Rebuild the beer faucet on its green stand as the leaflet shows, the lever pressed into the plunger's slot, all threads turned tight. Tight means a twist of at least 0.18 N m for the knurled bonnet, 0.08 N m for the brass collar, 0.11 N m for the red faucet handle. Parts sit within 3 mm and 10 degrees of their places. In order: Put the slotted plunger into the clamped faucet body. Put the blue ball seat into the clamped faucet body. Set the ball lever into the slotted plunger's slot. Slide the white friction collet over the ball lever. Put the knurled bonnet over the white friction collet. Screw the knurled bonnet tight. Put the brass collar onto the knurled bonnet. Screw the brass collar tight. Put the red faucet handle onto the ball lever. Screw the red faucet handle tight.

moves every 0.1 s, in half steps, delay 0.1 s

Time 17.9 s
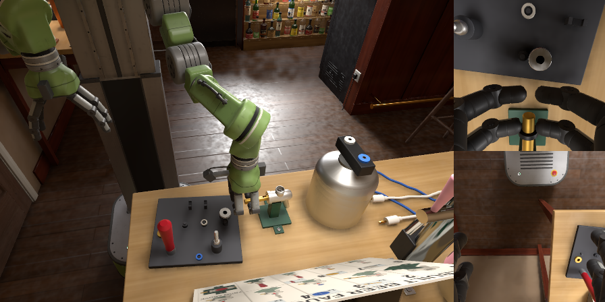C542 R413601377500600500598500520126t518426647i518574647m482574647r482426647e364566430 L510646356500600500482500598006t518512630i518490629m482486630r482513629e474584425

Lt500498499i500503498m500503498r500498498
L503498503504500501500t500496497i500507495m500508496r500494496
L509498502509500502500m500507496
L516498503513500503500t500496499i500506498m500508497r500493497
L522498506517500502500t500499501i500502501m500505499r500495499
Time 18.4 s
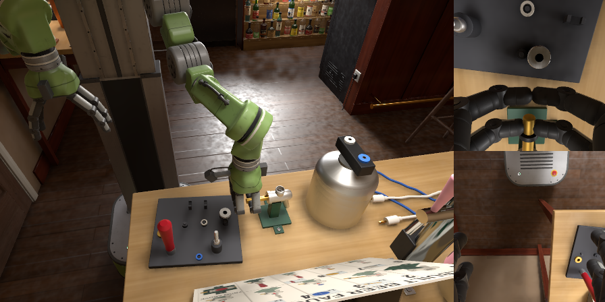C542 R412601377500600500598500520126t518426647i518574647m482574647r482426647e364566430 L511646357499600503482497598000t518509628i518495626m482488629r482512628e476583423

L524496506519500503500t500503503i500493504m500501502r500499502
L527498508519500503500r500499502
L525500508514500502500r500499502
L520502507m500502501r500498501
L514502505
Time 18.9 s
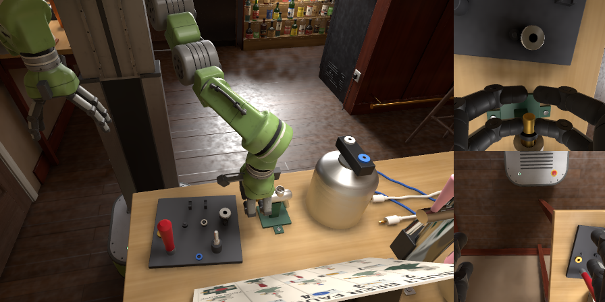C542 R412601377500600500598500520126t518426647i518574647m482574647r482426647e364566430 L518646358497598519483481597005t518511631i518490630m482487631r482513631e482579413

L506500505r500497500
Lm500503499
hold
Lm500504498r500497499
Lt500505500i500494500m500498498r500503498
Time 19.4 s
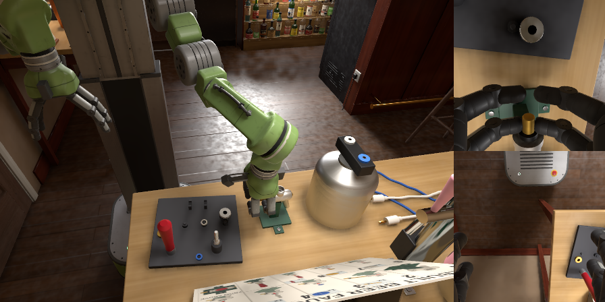C542 R412601377500600500598500520126t518426647i518574647m482574647r482426647e364566430 L519646359497598520483480597007t518511631i518489630m482487632r482512632e483579413

Lt500510500i500490500m500493498r500508498
Lm500492498r500510498
Lm500492498
L499492501t500501500m500496500r500503500
L497480500m500499501
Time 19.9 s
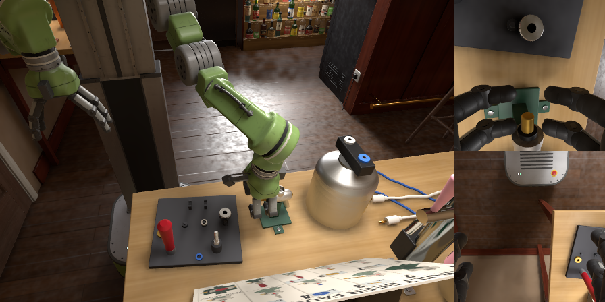C542 R413601377500600500598500520126t518426647i518574647m482574647r482426647e364566430 L520646359497598520483480596026t518521631i518479630m482479629r482522630e483579413

L495470493499520504500m500501501r500499501
L488466481496552510500
L478470470494578516500
L469478459491596519500
L460484454491604519500
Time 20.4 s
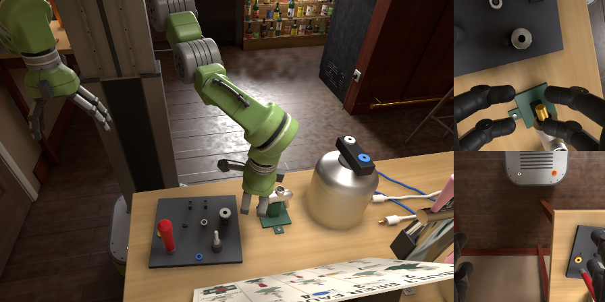C542 R413601377500600500598500520126t518426647i518574647m482574647r482426647e364566430 L517639353496598517528484595026t518521631i518479630m482479630r482521631e482577411

L455488455491606516500
L453492456491606516500
L452494458491606516500
L451496462490606515500
L448500465490606515500
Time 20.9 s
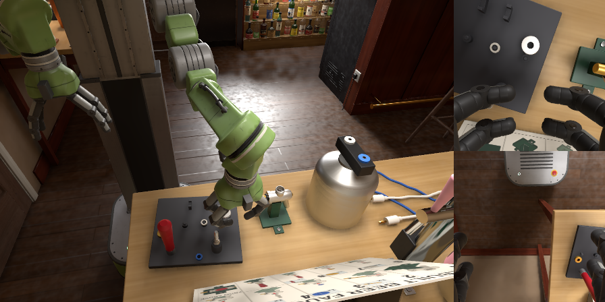C542 R413601377500600500598500520126t518426647i518574647m482574647r482426647e364566430 L504637341496599513596500527026t518521631i518479630m482479630r482521631e480577405

L447504469490606515500
L449506473489606512500
L451512480488606511500
L454516483488608511500
L460522488489606509500
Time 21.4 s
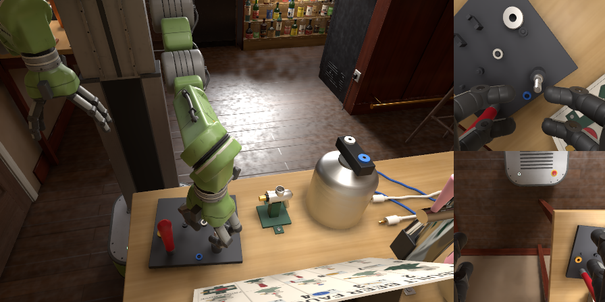C542 R412601377500600500598500520126t518426647i518574647m482574647r482426647e364566430 L490639333495600508573509432026t518521631i518479630m482479630r482521631e475579403

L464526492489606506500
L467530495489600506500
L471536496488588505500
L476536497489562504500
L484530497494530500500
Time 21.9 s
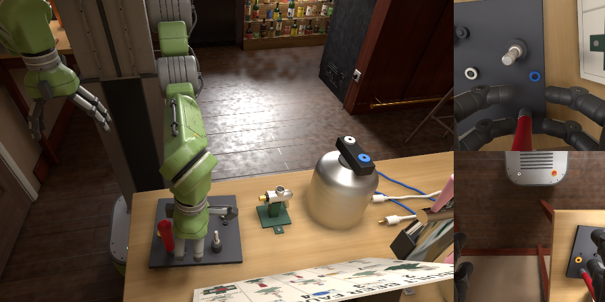C542 R412601377500600500598500520126t518426647i518574647m482574647r482426647e364566430 L481648330494600503491502400026t518521631i518479630m482479630r482521631e471584404

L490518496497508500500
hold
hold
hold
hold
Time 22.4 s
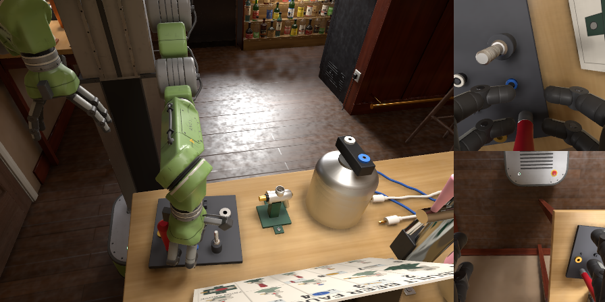C542 R412601377500600500598500520126t518426647i518574647m482574647r482426647e364566430 L480651329494600502483501401026t518521631i518479630m482479630r482521631e470585404

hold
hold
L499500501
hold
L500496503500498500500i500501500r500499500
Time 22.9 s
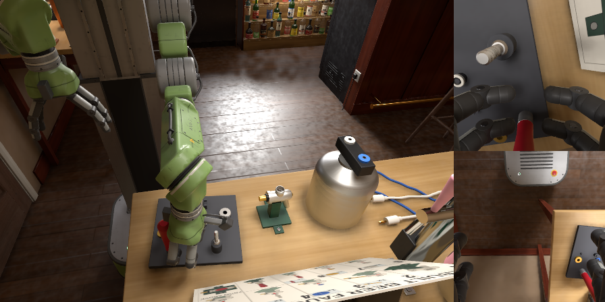C542 R412601377500600500598500520126t518426647i518574647m482574647r482426647e364566430 L480651329494600502483501401026t518521631i518479630m482479630r482521631e470585404

L502490504499486499500t500496498i500506498m500506498r500493497
L505482507499466499500t500500499i500501500m500501500r500499500
L507474517497440500500t500495498i500508497m500508497r500492497
L507466525494418500500t500501501i500499501m500499501r500502501
L504466538494402500500t500500501
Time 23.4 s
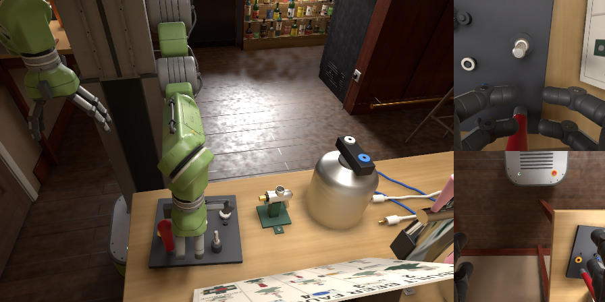C542 R412601377500600500598500520126t518426647i518574647m482574647r482426647e364566430 L481647331495600497518498402018t518518629i518484629m482484629r482516629e470586408

L498472544495392503500
L487490545493388507500
L480508538494392510500
L479526524494402510500
L482536508492420509500
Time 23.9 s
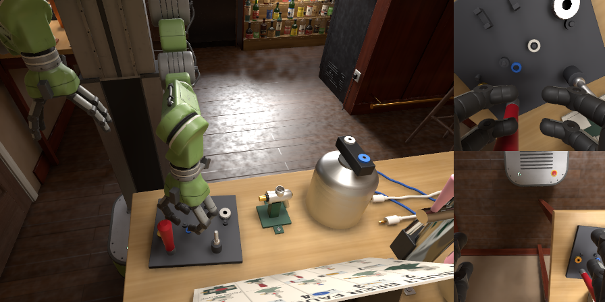C542 R412601377500600500598500520126t518426647i518574647m482574647r482426647e364566430 L478644341497599487592497462021t518519630i518481630m482481630r482519630e467589424

L486536498495454506500
L491526495496482502500
L494512498
hold
hold
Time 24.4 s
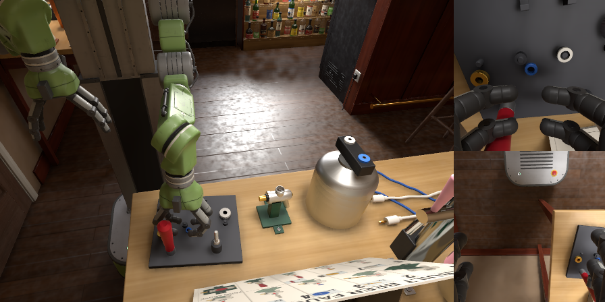C542 R412601377500600500598500520126t518426647i518574647m482574647r482426647e364566430 L476651341499598482600500492021t518519630i518481630m482481630r482519630e466591428

hold
L500504503499496501500
L502514504499492501500
L503522505500490500500
L504528504500490500500
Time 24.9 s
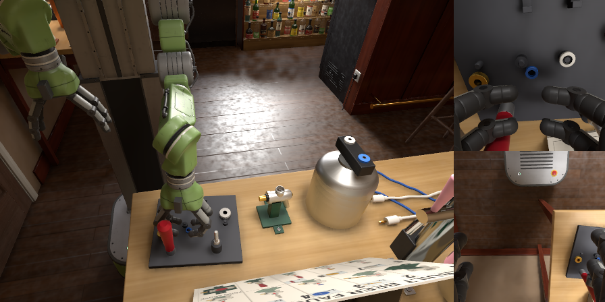C542 R412601377500600500598500520126t518426647i518574647m482574647r482426647e364566430 L476653341499598482600500496021t518519630i518481630m482481630r482519630e466591429

L502528504
L502526504499498499500
L500520503
L499516501
L499508501
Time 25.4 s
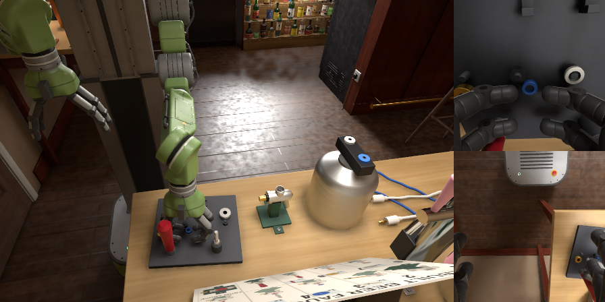C542 R412601377500600500598500520126t518426647i518574647m482574647r482426647e364566430 L477660342500598482600500499021t518519630i518481630m482481630r482519630e466592429

hold
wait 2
Lt500495500i500505500m500505500r500495500
hold
Lt500495500i500505500m500505500
Lt500497500i500505500m500505500r500495500
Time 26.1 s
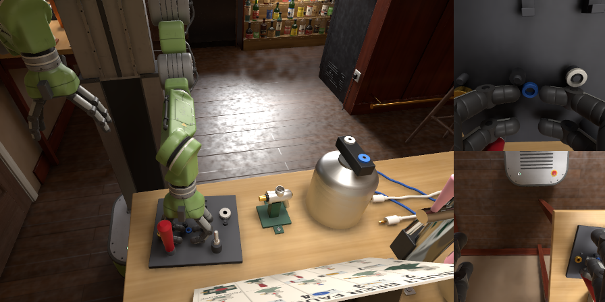C542 R412601377500600500598500520126t518426647i518574647m482574647r482426647e364566430 L477661342500598481600500499015t518515630i518484630m482484630r482516630e466593429

Li500505500m500505500r500495500
Lt500503500i500499500m500505500
Li500499499m500505500r500495500
Lm500505500r500495500
Lm500505500r500495500
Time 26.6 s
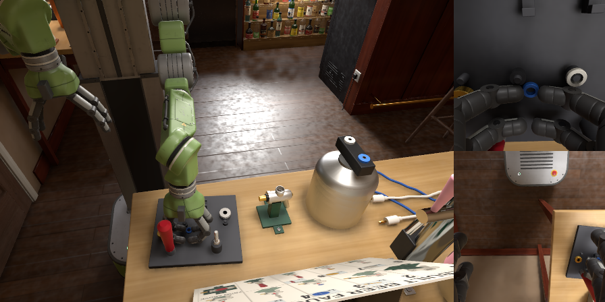C542 R412601377500600500598500520126t518426647i518574647m482574647r482426647e364566430 L477661342500598482600500499013t518516631i518486631m482491631r482510630e466593429

Lt500498500i500501500m500501500r500499500
Lt500495498i500505498m500504497r500497497
Lt500494500i500504501m500503500r500497500
Lt500499500i500500501m500501500r500499500
Lt500498499i500503498m500503498r500497498
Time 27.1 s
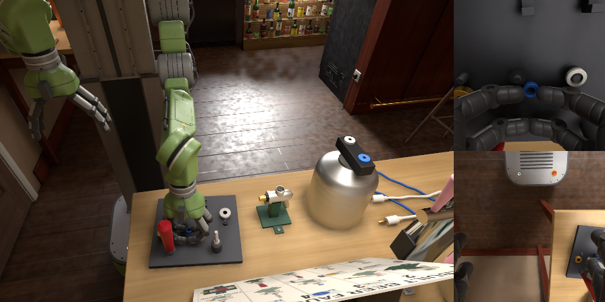C542 R412601377500600500598500520126t518426647i518574647m482574647r482426647e364566430 L477661342500598481600500499010t518513630i518487630m482494630r482507630e466593429

Lt500497498i500505497m500506496r500494496
hold
L501498501i500506497m500506497
L500492503
L499480501t500496498
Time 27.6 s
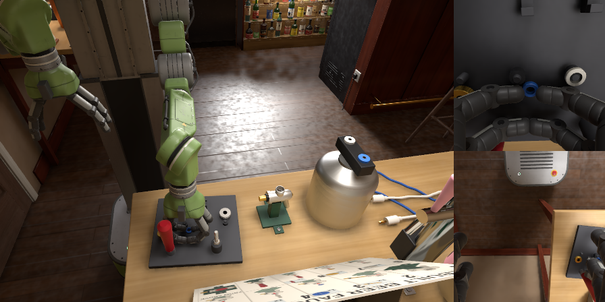C542 R412601377500600500598500520126t518426647i518574647m482574647r482426647e364566430 L477661342500598482600500499010t518513630i518487630m482495630r482506630e466593429

L499468501
L499464501
L499466501
L500476503
hold
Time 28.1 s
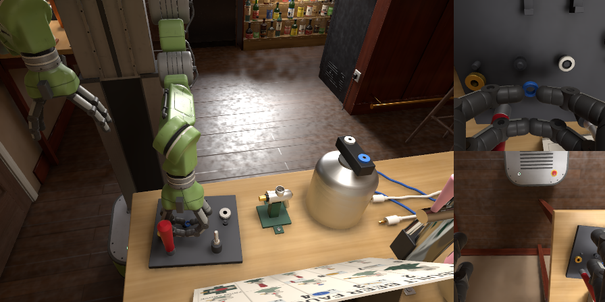C542 R412601377500600500598500520126t518426647i518574647m482574647r482426647e364566430 L477653342500598481600500499010t518513631i518487630m482495630r482506630e466592430

L500498500
hold
hold
hold
L506490508
L515480513
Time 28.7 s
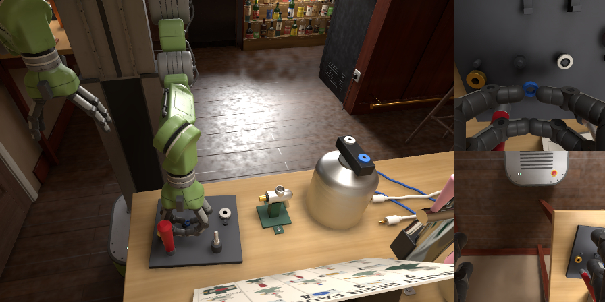C542 R412601377500600500598500520126t518426647i518574647m482574647r482426647e364566430 L477652342500598481600500499010t518513631i518487630m482495630r482506630e466591430

L535470521
L558458528
L580450531
L595444531
L605446529
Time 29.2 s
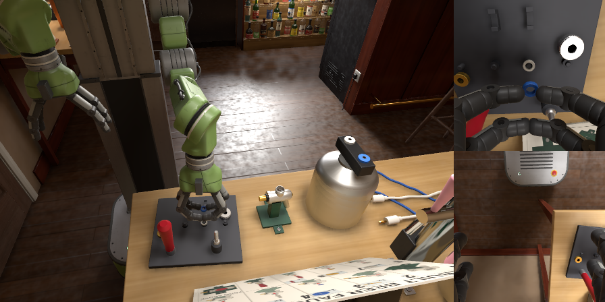C542 R412601377500600500598500520126t518426647i518574647m482574647r482426647e364566430 L489643347500598481600500499010t518513631i518487630m482495630r482506630e467590432

L609450525500498497500e531492480
L612456522e537492474
L610462520e544486472
L599476518e542486476
L583488515e539488481
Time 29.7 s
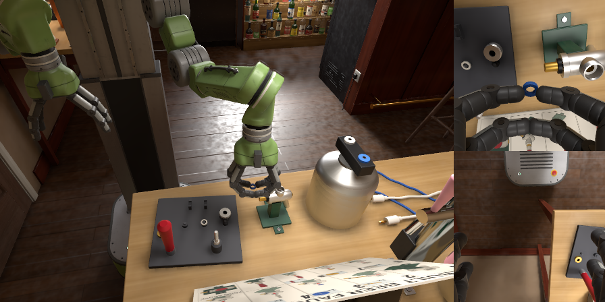C542 R412601377500600500598500520126t518426647i518574647m482574647r482426647e364566430 L519630354500598481600500500010t518513631i518487630m482495630r482506630e476587427

L557494511e526492489
L533498508500500497500e514496494
L513500503e504500498
Le501500499
hold
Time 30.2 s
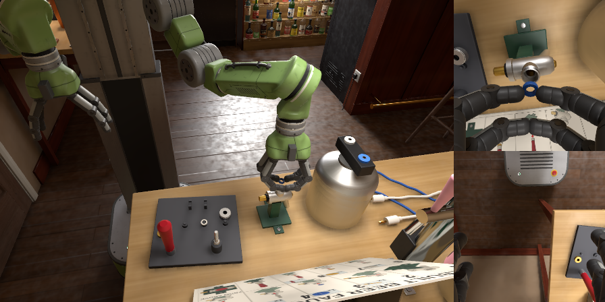C542 R413601377500600500598500520126t518426647i518574647m482574647r482426647e364566430 L534629356501598481600499500010t518513631i518487630m482495630r482506630e483585424

hold
L499498501
hold
hold
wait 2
L499506499e497490503
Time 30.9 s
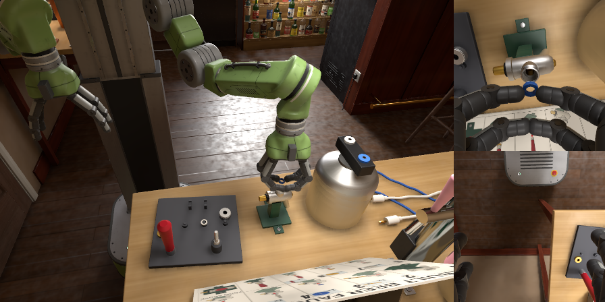C542 R413601377500600500598500520126t518426647i518574647m482574647r482426647e364566430 L534629356501598481600499500010t518513631i518487630m482495630r482506630e483585424

L499514499e497492503
L497518500e496502504
L499520501500500497500e497510503
L499516501
L497514503
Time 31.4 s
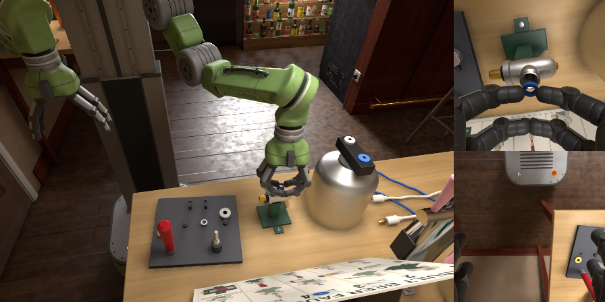C542 R413601377500600500598500520126t518426647i518574647m482574647r482426647e364566430 L534634355502598481600498500010t518513631i518487630m482495630r482506630e482585424

L499512501
L499510501
hold
hold
Lt500497499i500504499m500504498r500496498
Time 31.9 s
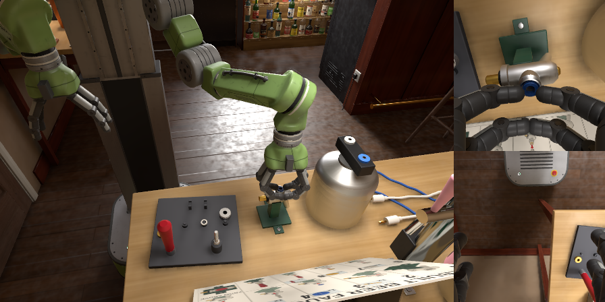C542 R413601377500600500598500520126t518426647i518574647m482574647r482426647e364566430 L534636355502598481600498500010t518513630i518487630m482495630r482506630e482586425

Lt500499499i500501499m500502499r500498499
Lt500501500i500499500m500499500r500501500
L497498500t500502500m500499500r500501500
L496490499t500503500i500497500m500498500r500502500
L488482495501502501500t500503500i500497500m500497500r500503500
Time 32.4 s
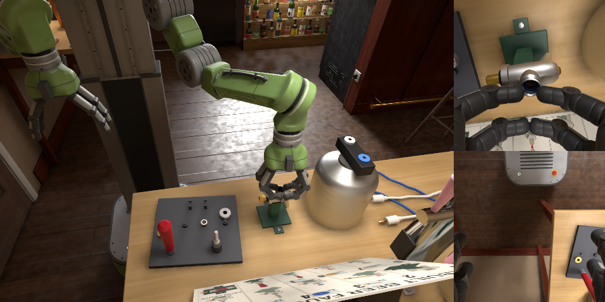C542 R413601377500600500598500520126t518426647i518574647m482574647r482426647e364566430 L534636355502598481600498500012t518514630i518487630m482493631r482508631e482586425

L465482479504504501500t500507500i500491500m500487500r500511500
L440488463508504499500m500487500r500512500
L418500448511504499500t500503500i500495501
L404508436513506501500
L400516435514506502500
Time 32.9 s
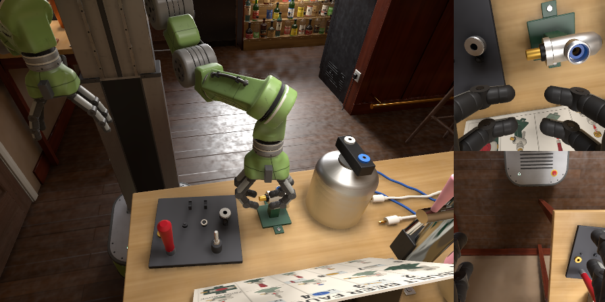C542 R413601377500600500598500520126t518426647i518574647m482574647r482426647e364566430 L519634346502599488600498496027t518521630i518478631m482480631r482520631e480584420

L403518438513506501500i500501500
L415518446510504501500
L429516456509504502500
L453510472506502502500
L471504485
